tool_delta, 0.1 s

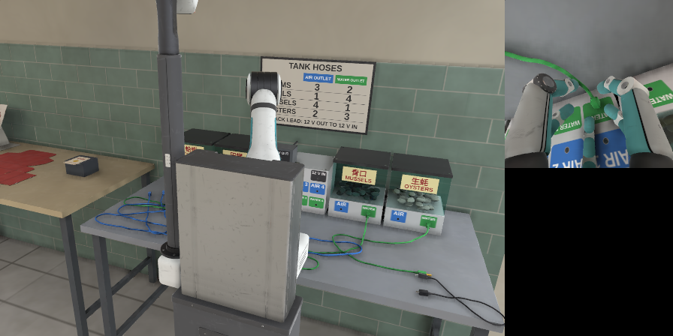R 78 688 1554, 16 90 40, 8 -42 91, 57, tips 0 -39 146, 32 -10 146, 20 28 147, -21 30 146, -32 -10 146. Base. Camera 751, 1 34 94, 100 -2 0

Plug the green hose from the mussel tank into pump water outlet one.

R503499481509503500503t500501500i501499500m500500500r499502500l500500500 B500500500
